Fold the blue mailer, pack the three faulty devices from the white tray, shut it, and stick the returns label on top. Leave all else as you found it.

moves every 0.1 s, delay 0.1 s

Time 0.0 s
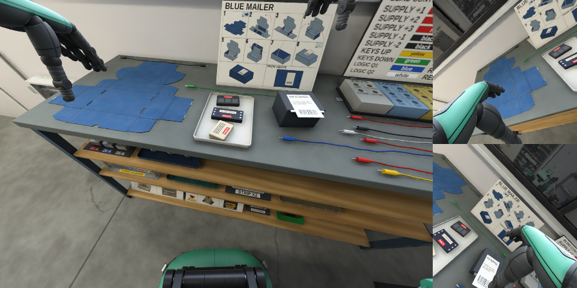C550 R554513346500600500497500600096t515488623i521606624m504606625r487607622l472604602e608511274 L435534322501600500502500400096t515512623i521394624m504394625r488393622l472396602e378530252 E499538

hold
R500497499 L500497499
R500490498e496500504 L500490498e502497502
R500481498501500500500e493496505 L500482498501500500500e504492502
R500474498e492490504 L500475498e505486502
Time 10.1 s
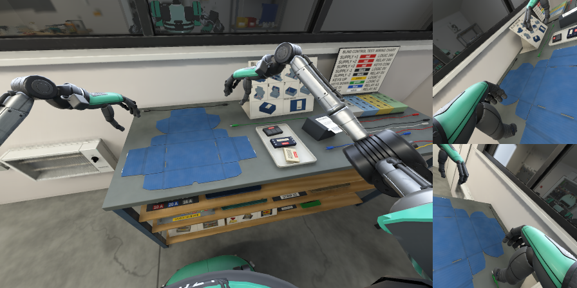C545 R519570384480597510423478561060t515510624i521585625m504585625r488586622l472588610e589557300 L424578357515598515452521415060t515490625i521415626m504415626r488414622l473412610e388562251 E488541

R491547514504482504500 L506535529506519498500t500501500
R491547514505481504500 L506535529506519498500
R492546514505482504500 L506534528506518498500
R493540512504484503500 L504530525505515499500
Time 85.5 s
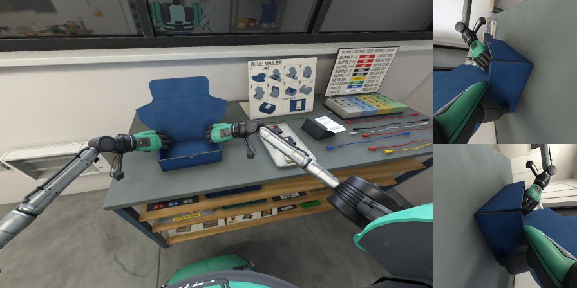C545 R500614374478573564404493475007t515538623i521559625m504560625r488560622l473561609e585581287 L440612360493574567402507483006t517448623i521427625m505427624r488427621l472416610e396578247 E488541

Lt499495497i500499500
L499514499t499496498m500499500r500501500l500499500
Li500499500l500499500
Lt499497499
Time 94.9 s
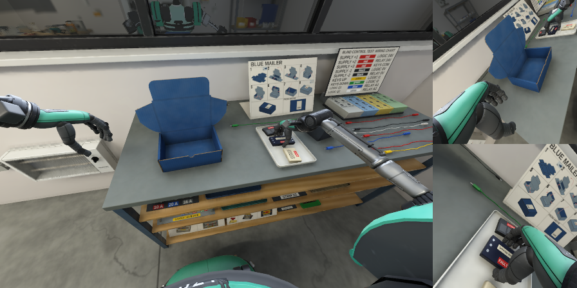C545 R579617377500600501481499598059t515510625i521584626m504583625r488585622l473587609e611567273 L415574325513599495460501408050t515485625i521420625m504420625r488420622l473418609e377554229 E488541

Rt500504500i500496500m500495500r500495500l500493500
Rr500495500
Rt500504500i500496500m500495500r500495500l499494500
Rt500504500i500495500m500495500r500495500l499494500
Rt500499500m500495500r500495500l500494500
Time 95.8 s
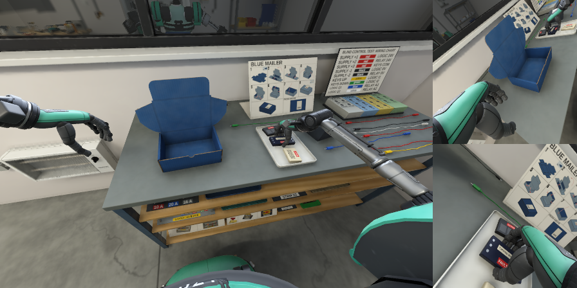C545 R579617377500600501481499598051t516511625i521577626m504577626r488574622l472571609e611567273 L415574325513599495460501408050t515485625i521420625m504420625r488420622l473418609e377554229 E488541

Rt500506499i500496499m500498499r500499500l500502500
Rt500516498i500493498m500495499r500498499
Rt501524496i500488497m500493498r500497499
Rt501524496i500486497r500496499
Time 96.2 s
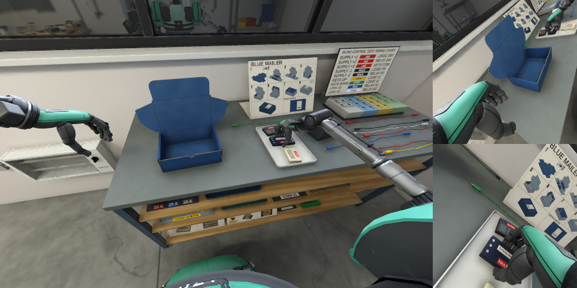C545 R579617377500600501481499598048t516512624i521576626m504575625r487574622l473570609e611567272 L415574325513599495460501408050t515485625i521420625m504420625r488420622l473418609e377554229 E488541

Rt501524495i499484497m500493498
Rt501524496l500499500
R501500499
R501493499t500524496m501493499
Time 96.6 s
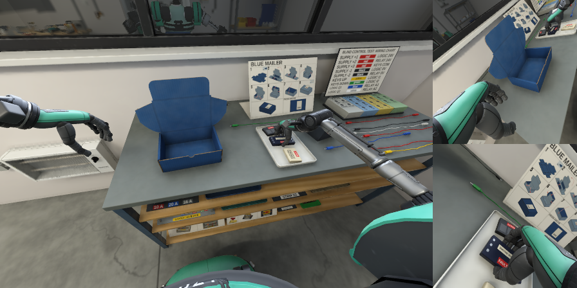C545 R579618377500600500481499598047t516514624i521576625m503575625r487574622l473571609e611567272 L415574325513599495460501408050t515485625i521420625m504420625r488420622l473418609e377554229 E488541

R501485499
R499471500
R494463499
R482462497
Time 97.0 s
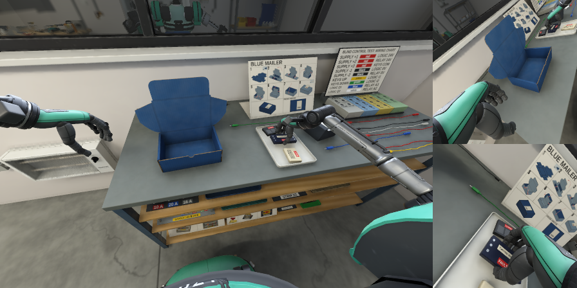C545 R579612376500600500481500598046t516513624i520575625m504574625r487573622l473570609e612565273 L415574324513599495460501408050t515485625i521420625m504420625r488420622l473418609e377554228 E488541

R468467495
R456474493500499500500
R451478493
R448482492500499500500
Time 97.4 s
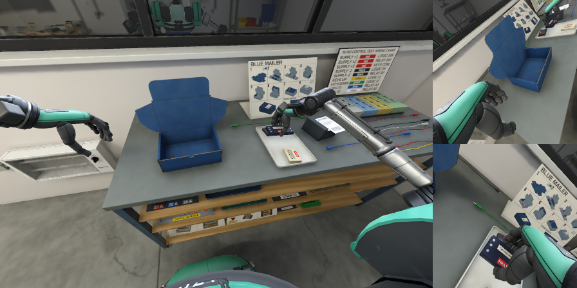C545 R567598375500600500480500598046t516513624i520575625m504574625r487573622l473570609e610564276 L415574325513599495460501408050t515485625i521420625m504420625r488420622l473418609e377554229 E488541

R448484491500499500500e482506519
R447489490
R447492490499499500500
R446496489
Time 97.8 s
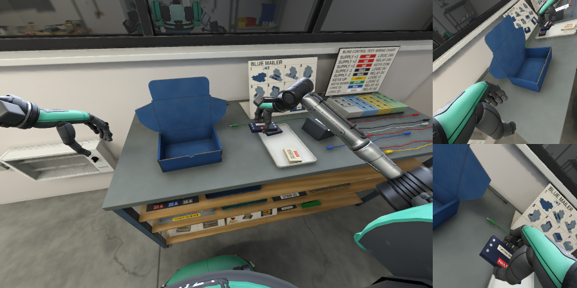C545 R545592371500600500479500598046t516513624i520575625m504574625r487573622l473570609e603567283 L415574324513599495460501408050t515485625i521420625m504420625r488420622l473418609e377554229 E488541

R447498489500499500500
R447499488
R446499488
R446500489
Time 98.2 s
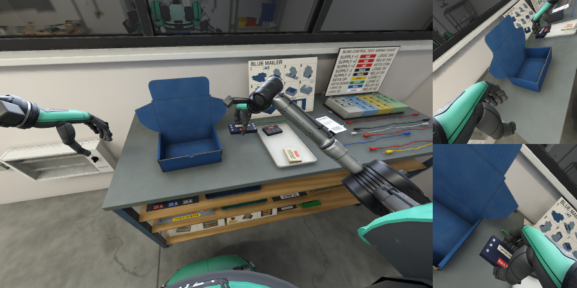C545 R523590366500600500478500598046t516513624i520575625m504574625r487573622l473570609e590572291 L415574324513599495460501408050t515485625i521420625m504420625r488420622l473418609e377554228 E488541

R446500489500499501500
R446500489
R447500488
R447499488
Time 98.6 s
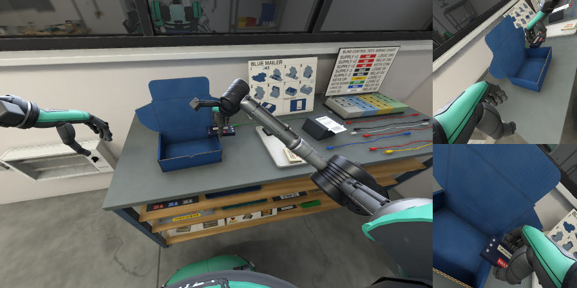C545 R500591361500600499477501597046t516513624i520575625m504574625r487573622l473570609e574574297 L415574324513599495460501408050t515485625i521420625m504420625r488420622l473418609e377554228 E488541

R447500488e460496510
R446500489501499500500
R447501489
R452509489
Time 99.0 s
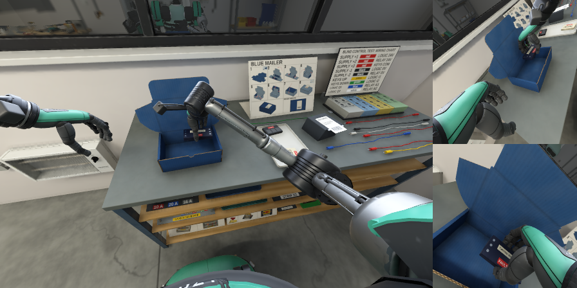C545 R478591356500600500477500597046t516513624i520575625m504574625r487573622l473570609e557573301 L415574324513599495460501408050t515485625i521420625m504420625r488420622l473418609e377554228 E488541

R461520491
R477532495t499525495i500486497m500493498
R491540498
R499542499
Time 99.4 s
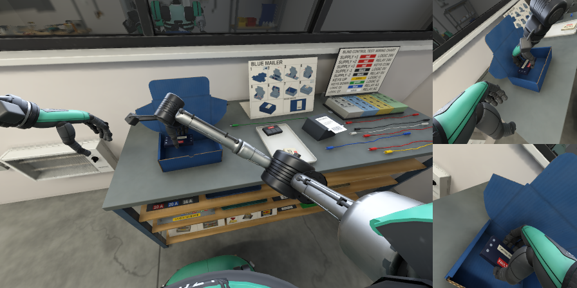C545 R462598353500600500476500597046t516513624i521575625m504574625r487573622l473570609e545574300 L415574324513599495460501408050t515485625i521420625m504420625r488420622l473418609e378554229 E488541

R501538500
R501530500500500500500e503506495
R501522500
R500510500
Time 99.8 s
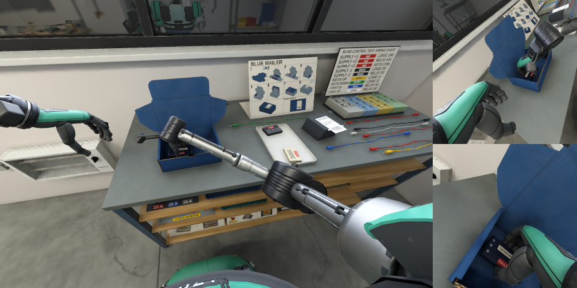C545 R461614353500600500476500597046t515513624i521575625m504574625r487573622l473570609e545579296 L415574324513599495460501408050t515485625i521420625m504420625r488420622l473418609e377554228 E488541

hold
R500500499
hold
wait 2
R501500500
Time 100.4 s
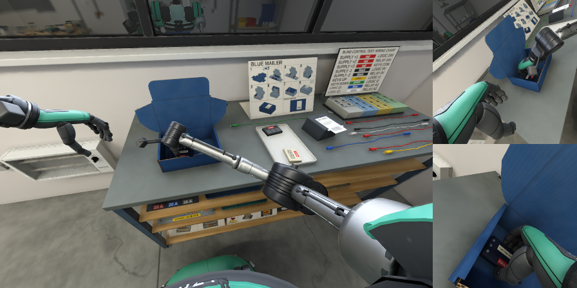C545 R461617353500600500476500597046t515513624i521575625m504574625r487573622l473570609e546580295 L415574324513599495460501408050t515485625i521420625m504420625r488420622l473418609e377554229 E488541

R501500499
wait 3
Rt500513499i500493499m500496499r500498500
Rt500501500i500499500m500499500r500499500
Rt500499500i500501500m500501500r500501500l500501500
Rt500499500i500502500m500502500r500502500l500502500
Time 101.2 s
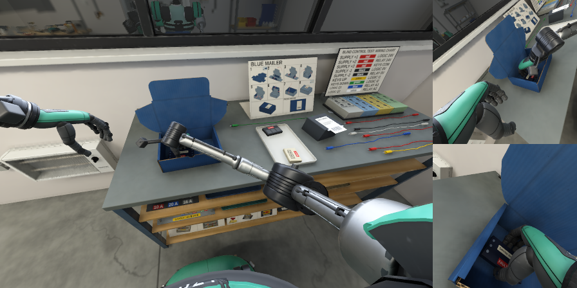C545 R461617353500600500476500597048t515512624i521575625m504574625r487573622l473570609e546580295 L415574325513599495460501408050t515485625i521420625m504420625r488420622l473418609e377554229 E488541

Rt500499500i500503500m500503500r500503500l500503500
R500498500t500498500i500503500m500503500r500503500l500504500
R500489500t500494500i500511500m500510500r500511500l500512500
R500478500t500496500r500511500l500515500
R500463500t500498500i500506500
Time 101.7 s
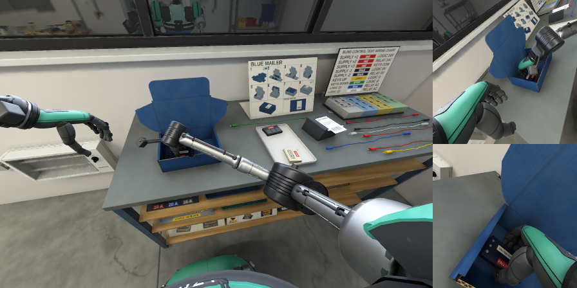C545 R461616352500600500476500597058t515508624i521581625m504580625r487579622l473577609e546579296 L415574324513599495460501408050t515485625i521420625m504420625r488420622l473418609e377554228 E488541

R501453500l500505500
R508450500500498500500t500501500
R518456500500495500500e514487512
R534474500500491500500
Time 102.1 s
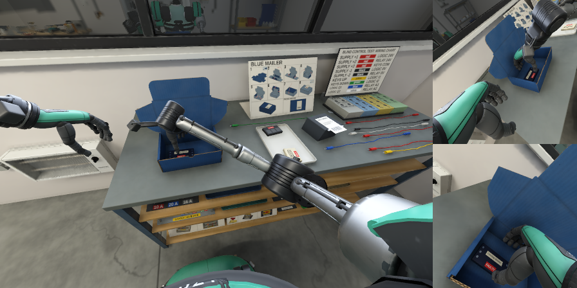C545 R462598352500600500475500597066t515506624i521587625m504586625r487587622l473589609e546575299 L415574325513599495460501408050t515485625i521420625m504420625r488420622l473418609e377554229 E488541

R547491499499487500500
R554501498499485500500
R555503498500485500500
R555504498500485499500
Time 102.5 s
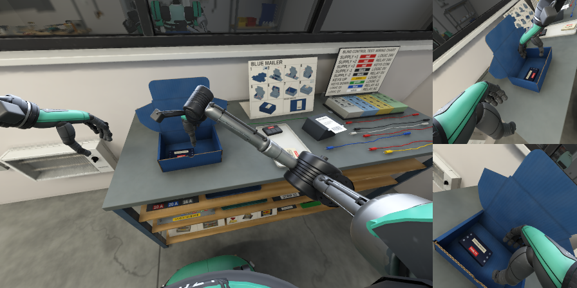C545 R480592352499600500460500592065t515507624i521587625m504586625r487587622l473589609e563575299 L415574324514599495460501408050t515485625i521420625m504420625r488420622l473418609e377554228 E488541

R554504498499485499500
R554504499499485500500
R554504499499485500500
R554503498499485500500e548483477
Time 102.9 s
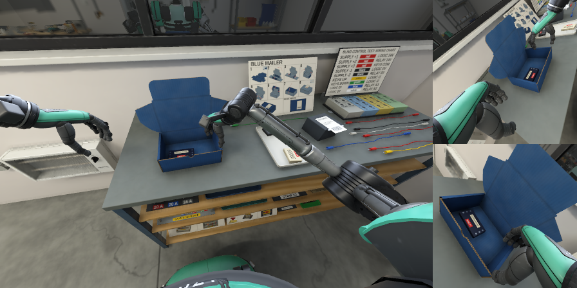C545 R502593352500600500441500581065t515507624i521587625m504586625r487587622l473589609e586574291 L415574324514599495460501408050t515485625i521420625m504420625r488420622l473418609e377554228 E488541

R554503498499486500500
R554503499500486500500
R554504499500485500500
R554503498499485500500
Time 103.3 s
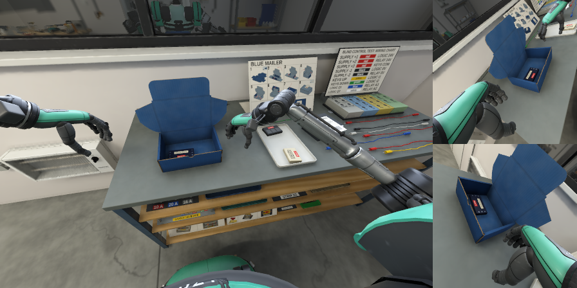C545 R525595351500600500425500566065t515507624i521587625m504586625r487587622l473589609e605567281 L415574324514599495460501408050t515485625i521420625m504420625r488420622l473418609e377554228 E488541

R553503498499485500500
R553503498499485500500
R554504498499485500500
R554503499500485500500
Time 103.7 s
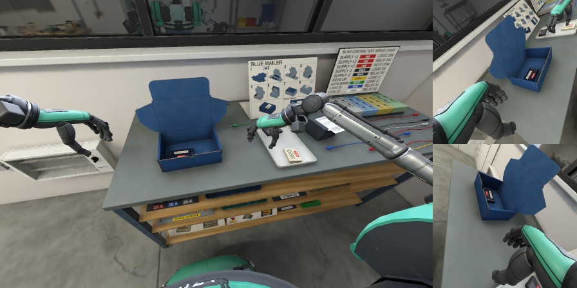C545 R547597350500600500413500549065t515507624i521587625m504586625r487587622l473589609e616558272 L415574324514599495460501408050t515485625i521420625m504420625r488420622l473418609e377554228 E488541

R553503499500485500500
R553503498499485500500
R552504498499485500500
R547503498500486499500
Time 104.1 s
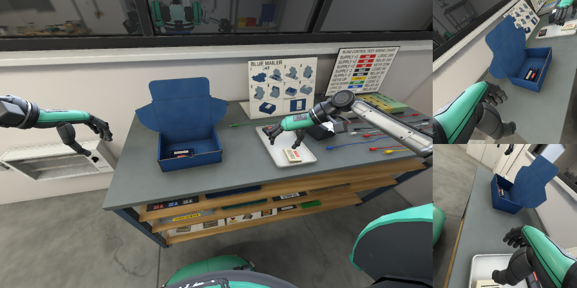C545 R570598350499600500404499530065t515507624i521587625m504586625r487587622l473589609e620552267 L415574324514599495460501408050t515485625i521420625m504420625r488420622l473418609e377554229 E488541

R538503498500489499500
R521501499500494499500
R507501499
hold
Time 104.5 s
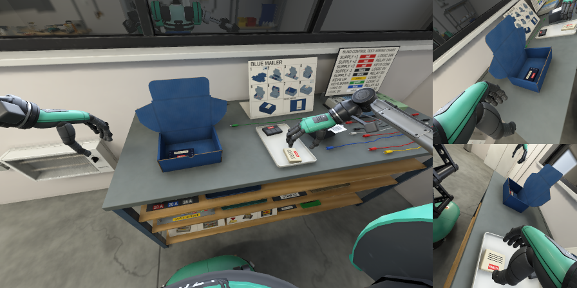C545 R586599350500600501401500515065t515507624i521587625m504586625r487587622l473589609e620551267 L415574324513599495460501408050t515485625i521420625m504420625r488420622l473418609e377554228 E488541

hold
hold
hold
R500511502499494500500
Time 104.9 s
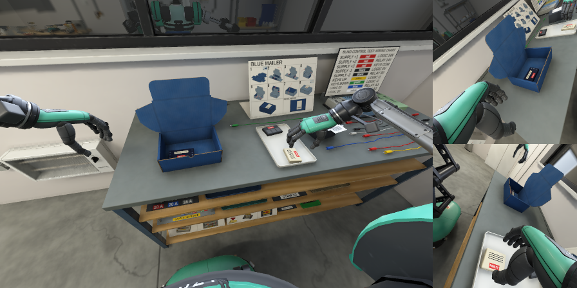C545 R586599349500600500401500515065t515507624i521587625m504586625r487587622l473589609e620551267 L415574324513599495460501408050t515485625i521420625m504420625r488420622l473418609e377554229 E488541

R500521504499488500500
R499527505500486501500
R499526504500488500500
R500523501500493500500
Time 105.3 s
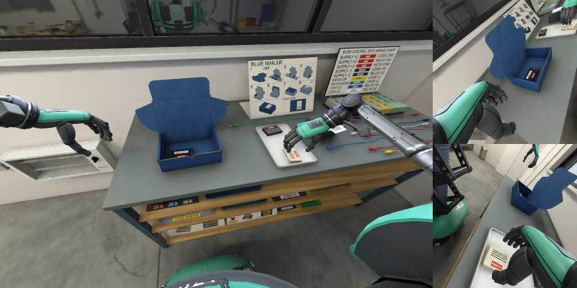C545 R586608351500600500400500499065t515507624i521587625m504586625r487587622l473589609e616557272 L415574324513599495460501408050t515485625i521420625m504420625r488420622l473418609e377554228 E488541

R500519500500497500500
R500517499
R500515500
R500510500
